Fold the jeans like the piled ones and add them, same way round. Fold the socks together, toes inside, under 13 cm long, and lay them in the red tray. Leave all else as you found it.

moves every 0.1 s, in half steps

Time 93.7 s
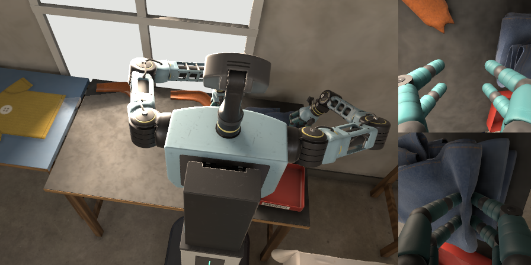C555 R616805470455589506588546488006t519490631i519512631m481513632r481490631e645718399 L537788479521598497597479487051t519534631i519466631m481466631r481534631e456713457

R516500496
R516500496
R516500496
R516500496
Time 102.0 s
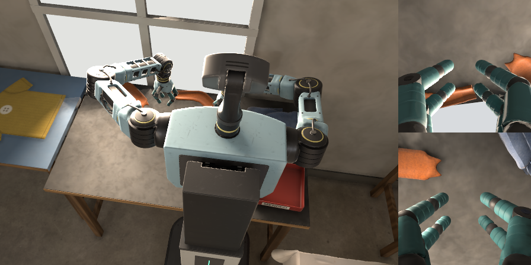C555 R537793477500600499565499424040t519472631i519528631m481528631r481472631e600717438 L470793497500600500406500533027t519522631i519478631m481478631r481521631e423710443

R494502499
L502498498500498500500
hold
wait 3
R506498497
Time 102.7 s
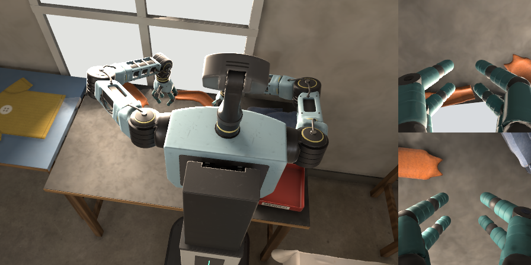C555 R536793477500600500564500423040t519472631i519528631m481528631r481472631e600717439 L470793497500600500405500531027t519522631i519478631m481478631r481521631e423710443

L504498497
R506500497
hold
hold
hold
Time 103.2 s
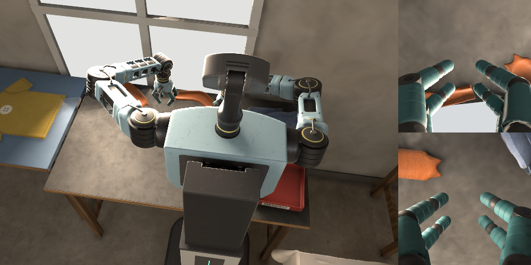C555 R537793477500600500564500423040t519472631i519528631m481528631r481472631e600717439 L470793497500600500405500531027t519522631i519478631m481478631r481521631e423710443

hold
B501505500
B503513500
B504522500
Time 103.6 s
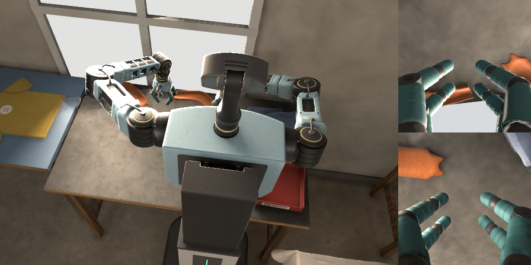C555 R535793478500600500564500423040t519472631i519528631m481528631r481472631e598717439 L468793498500600500405500531027t519522631i519478631m481478631r481521631e421710444

B506530500
B508538500
R496498499 B509545500
B510551499
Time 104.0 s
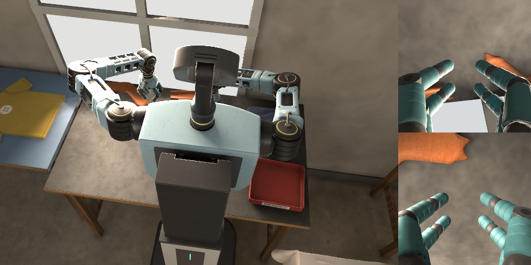C555 R517793484500600500564500423040t519472631i519528631m481528631r481472631e583717445 L450793504500600500405500531027t519522631i519478631m481478631r481521631e406711449

B511556499
B512559500
B512561500
B512562500
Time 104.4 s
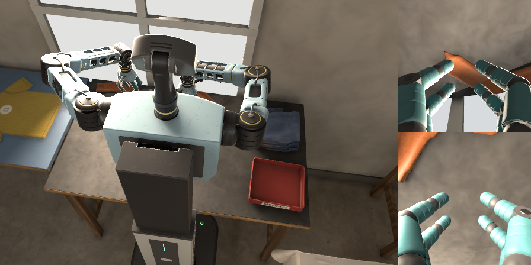C555 R492793493500600500564500423040t519472631i519528631m481528631r481472631e558717453 L425793513500600500405500531027t519522631i519478631m481478631r481521631e382710458

B512561500
B512558500
B511554499
B510549499
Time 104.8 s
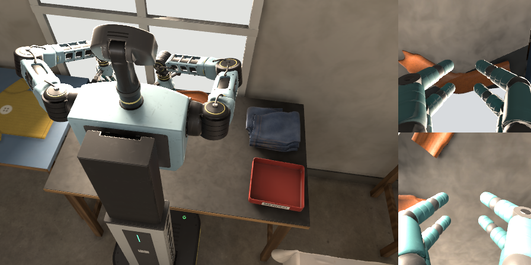C555 R468793501500600500564500423040t519472631i519528631m481528631r481472631e534717461 L402793522500600500405500531027t519522631i519478631m481478631r481521631e358710466

B508543500
B507537500
B506529500
B504519500
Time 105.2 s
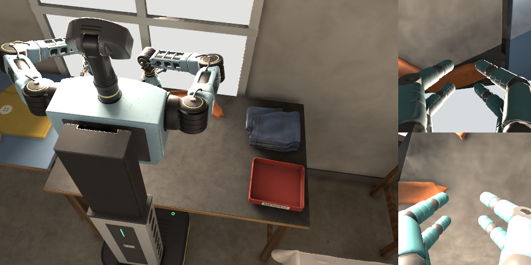C555 R454793506500600500564500423040t519472631i519528631m481528631r481472631e519717467 L387793527500600500405500531027t519522631i519478631m481478631r481521631e342710472

B502510500
hold
hold
hold
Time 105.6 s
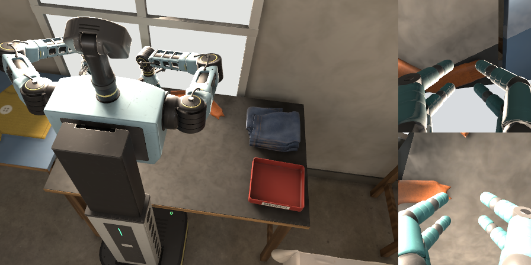C555 R454793506500600500564500423040t519472631i519528631m481528631r481472631e516717468 L387793527500600500405500531027t519522631i519478631m481478631r481521631e339710473

hold
hold
R494502503 L497502505500494500500
R489506506 L496506511500488500500
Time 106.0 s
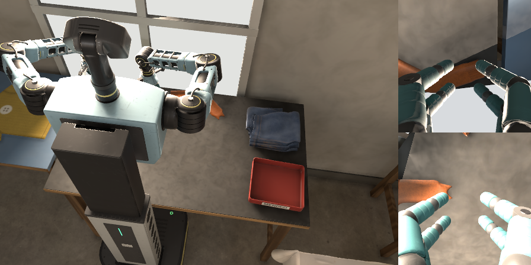C555 R453794507500600500564500423040t519472631i519528631m481528631r481472631e516717468 L386794528500600500404500529027t519522631i519478631m481478631r481521631e339711473

R477514511 L491514522500478500500
R468524515500502500500 L484522531500472500500
R460534518 L481534537500466500500
R459542520502504500500 L480542539502466500500
